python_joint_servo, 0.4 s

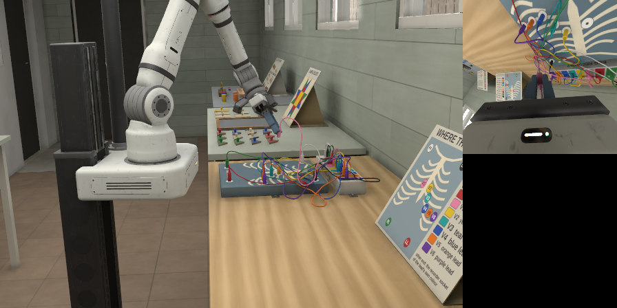R joints -49 23 127 -57 51 110, 428 203 992, 45 -47 -76, 35 88 -33, 11. Torso joints 542. Base. Camera 410 -1461 1312, -8 97 -23, 100 7 -3
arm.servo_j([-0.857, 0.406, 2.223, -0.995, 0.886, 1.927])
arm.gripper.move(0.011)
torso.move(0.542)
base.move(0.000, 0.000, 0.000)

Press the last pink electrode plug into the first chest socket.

arm.servo_j([-0.965, 0.569, 2.113, -1.014, 0.823, 2.446])
arm.gripper.move(0.000)
